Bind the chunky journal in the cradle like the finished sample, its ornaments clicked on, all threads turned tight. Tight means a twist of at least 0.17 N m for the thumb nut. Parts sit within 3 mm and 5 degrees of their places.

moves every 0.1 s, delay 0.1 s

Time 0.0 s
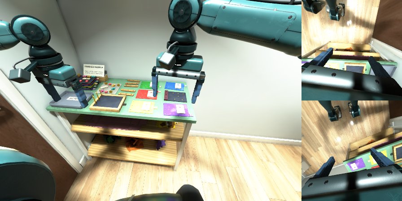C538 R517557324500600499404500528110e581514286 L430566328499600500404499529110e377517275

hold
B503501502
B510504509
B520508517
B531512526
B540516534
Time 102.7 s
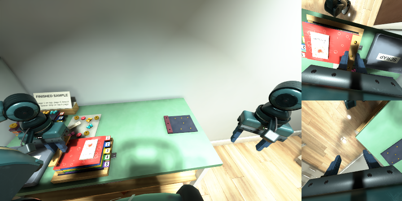C538 R585598309500600500410500543068e627536248 L414607308500600500401500488021e369532251

L499503500
L499505499
hold
hold
L500500500
L500497501
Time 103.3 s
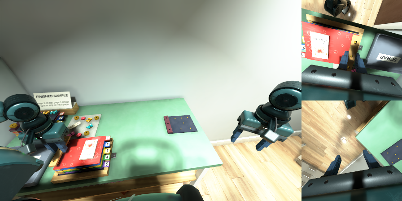C538 R585598309500600500410500543068e627536248 L414607308500600500401500488021e369532251

hold
L500500500
L500504500
L500505500
L500503500
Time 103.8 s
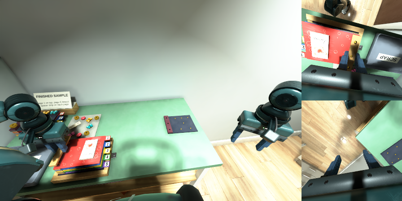C538 R585598309500600500410500543068e627536248 L414607308500600500401500487021e369532252

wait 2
L500500500
L501498500
L501499500
L501501500
L500503500
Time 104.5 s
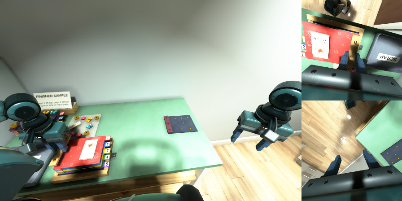C538 R585598309500600500410500543068e627536248 L414607308500600500401500487021e369532252

L499504500
L500503500
hold
L500500500
hold
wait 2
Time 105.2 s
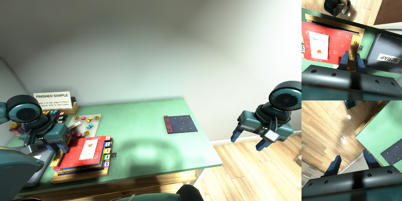C538 R585598309500600500410500543068e628536248 L414608308500600500401500487021e369532252

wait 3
L501504500
L501508500e500504503
L500509500e500504503
L500508500500500500517e499502501
hold
hold
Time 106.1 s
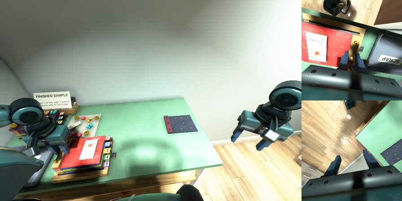C538 R585598309500600500410500543068e628536248 L415612308500600500401500487028e369533253

hold
L500498500
L500490502
L501481506500500500504
L508478515
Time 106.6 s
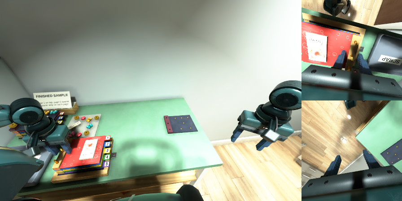C538 R585597309500600500410500543068e628536248 L415610308500600500401500487038e369533253

L519480523
L534488525
L545497524
L550502522
L551503522
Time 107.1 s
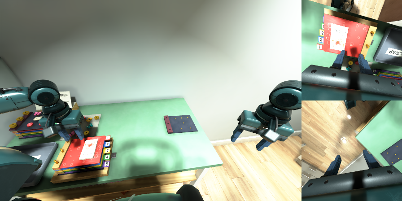C538 R585597309500600500410500543068e628536248 L427602319500600500401500488042e371541270

L551502521
L551502521e531519552
L550502521
L550502521500501499500
L550502521500501499500
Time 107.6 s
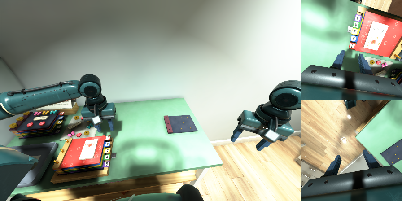C538 R585597309500600500410500543068e627536248 L457603332499600500401499488042e390554304

L550502521
L550502521
L549503521
L550505521
L550507521
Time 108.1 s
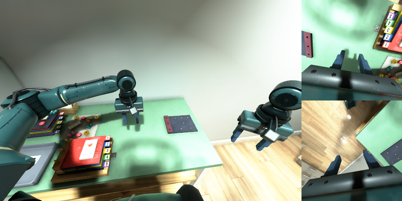C538 R585598309500600500410500543068e627536248 L483604343500600500401500488042e415559320

L549509521500501500500
L548510521
L548513521e550500509
L547514520
L543515519
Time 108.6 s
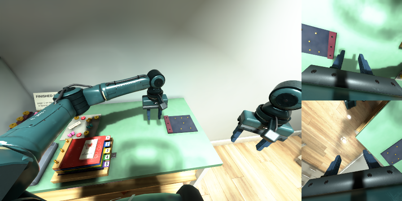C538 R585597309500600500410500543068e627536248 L509610354499600499401499489042e443560326

L537514516
L526512512
L517508508501501499500
L508504504
hold
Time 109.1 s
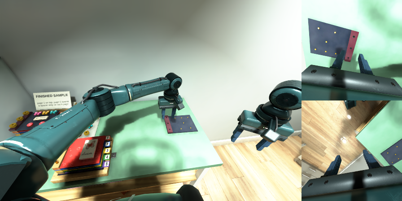C538 R585597309500600500410500543068e627536248 L524615361500600500401500490042e458561325

hold
hold
L500508499
L500517497500501500500
L499521497
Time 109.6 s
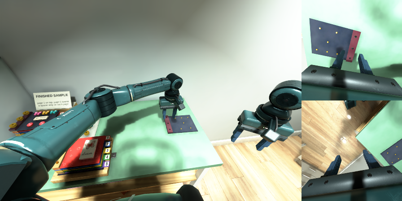C538 R585597309500600500410500543068e627536248 L525616361500600500401500490042e458562325

L499519498500501500500
L500517498
L500513499
L500508500
hold
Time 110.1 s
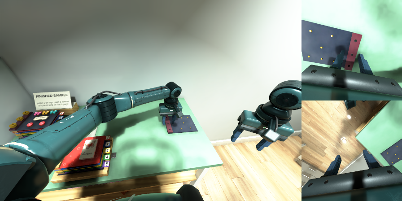C538 R585597309500600500410500543068e627536248 L525626360500600500400500491042e459567324

hold
L500500500500500500471
hold
hold
hold
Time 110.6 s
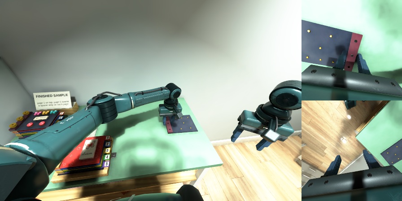C538 R585597309500600500410500543068e628536248 L525626360500600500400500491026e459567324

hold
hold
L500498500
L500491500
L499482500
L495471498e489486505
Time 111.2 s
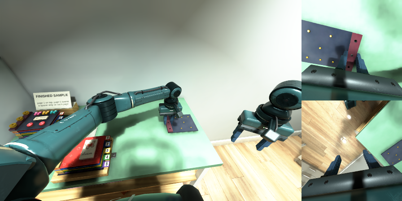C538 R585597309500600500410500543068e627536248 L524623360500600500400500491025e458565324

L490464495e485483507
L481461491e473484506
L471465487e465488505
L462471484500499500500
L457478481
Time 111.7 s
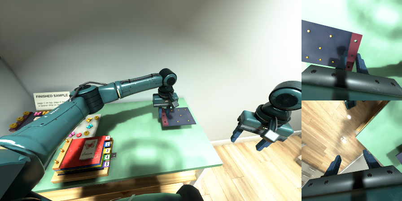C538 R585598309500600500410500543068e627536248 L514606355500600501400500491025e447559327

L455484480
L454490479
L452493479499499500500
L452496478
L452498478e452495480
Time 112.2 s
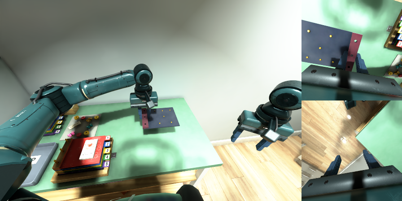C538 R585598309500600500410500543068e628536248 L487599343500600501401500490025e416558321

L452499479
L452499479
L452500478500499500500
L452500479
L451500478
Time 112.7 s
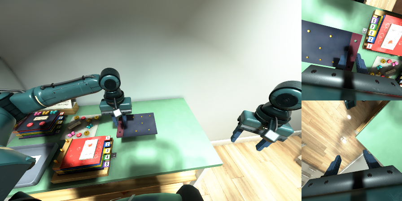C538 R585598309500600500410500543068e628536248 L462599331500600501401500489025e392554305

L452499479
L452500479
L452500479
L453499479500499501500
L456499480
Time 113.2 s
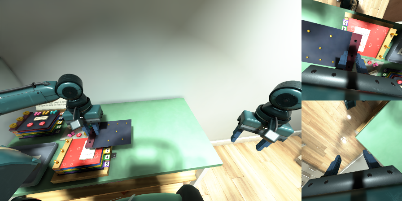C538 R585598309500600500410500543068e628536248 L439599321500600500401500489025e376547284

L463500483
L472500487
L482500492
L491500497
L497500499
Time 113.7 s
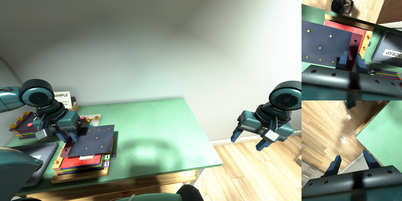C538 R585598309500600500410500543068e628536248 L424600314500600500401500488025e370537263

hold
hold
L494500497e498501491
L487501493e498496482
L482502490e499491477
L481504489e499489475
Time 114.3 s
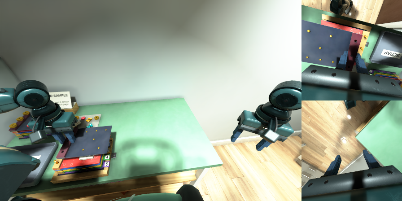C538 R585598309500600500410500543068e628536248 L420600312500600500401500488025e369535256

L484505491e500492480
L490507494
L495507498
L499506500
L500506500
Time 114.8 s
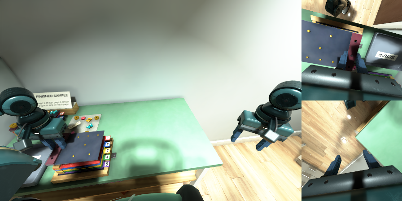C538 R585598309500600500410500543068e628536248 L414603308500600500401500488025e369533251

L500507500
L500507500
L500506500
L500504500
hold
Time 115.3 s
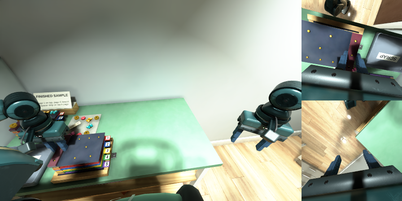C538 R585598309500600500410500543068e628536248 L414607308500600500401500488025e369533252

L500500500
hold
L500500500
L500503500
L500507500500500500517
hold
L500502500
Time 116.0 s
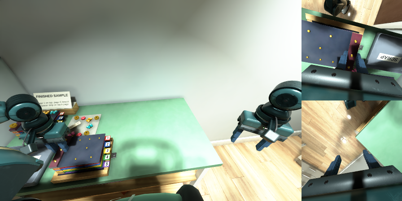C538 R585598309500600500410500543068e628536248 L414608308500600500401500488029e369533252

hold
L500499500
L500493500
L500486500
L500480499
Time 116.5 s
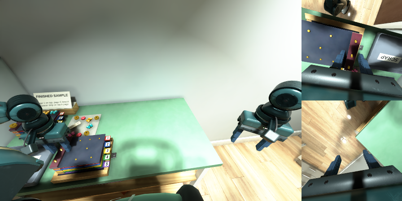C538 R585598309500600500410500543068e628536248 L414607308500600500401500488042e369532251

L500478500
L500482500
L500487500
L501493500
hold
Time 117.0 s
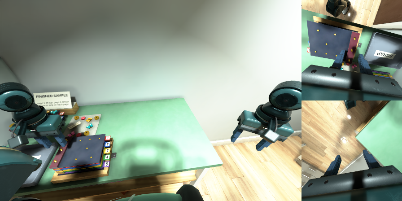C538 R585598309500600500410500543068e628536248 L414598308500600500401500488042e369532249

L500500500
hold
B500500501
B500500510
B500501526
B500501543
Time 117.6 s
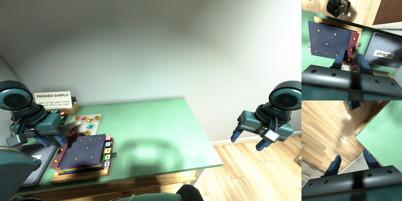C538 R585598309500600500410500543068e627536248 L414598308500600500401500488042e369532249

B500501556
B500501564
B500502565
B500502560
B500501549
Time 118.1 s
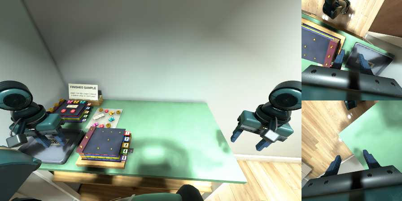C538 R585598309500600500410500543068e627536248 L414598308500600500401500488042e369532249

B500501535
B501500517
hold
hold
hold
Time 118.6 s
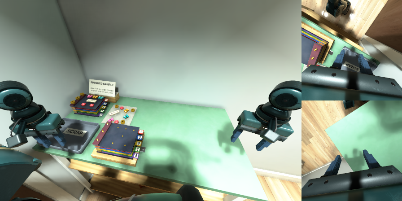C538 R585598309500600500410500543068e628536248 L414598308500600500401500488042e369532249

hold
hold
hold
L507500509500497500492
L514500519500493500500
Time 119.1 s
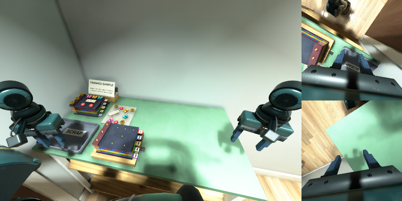C538 R585598309500600500410500543068e628536248 L415598310500600500401500486041e369533252

L522501530500490500500
L528501537500487500500
L532501542500485500500
L534501544500484500500
L534501545500484500500
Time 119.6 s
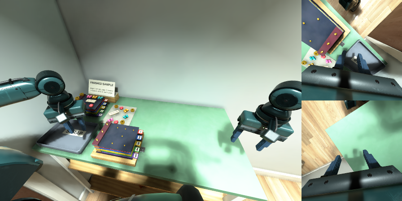C538 R585598309500600500410500543068e628536248 L428598327500600500406499466034e372542273

L533500545500484500500
L533500545501484500500e531518547
L534501544501484500500e534512544
L534502544500484500500
L533503544500484500500
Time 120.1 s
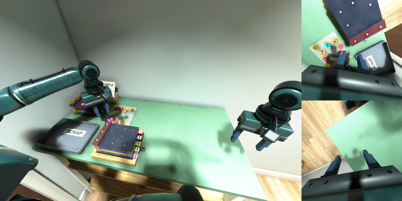C538 R585598309500600500410500543068e628536248 L445598351500600499420499440034e387553300

L532506543501484500500
L531512542501484500500
L530519541501484500500
L528525539501484500500
L524529535501485500500
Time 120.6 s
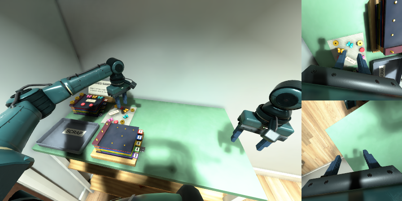C538 R585597309500600500410500543068e627536248 L462603373500600499442499419034e410558318

L520530529501487501500
L514524521501490501500
L509516514501493500500
L503508507
hold
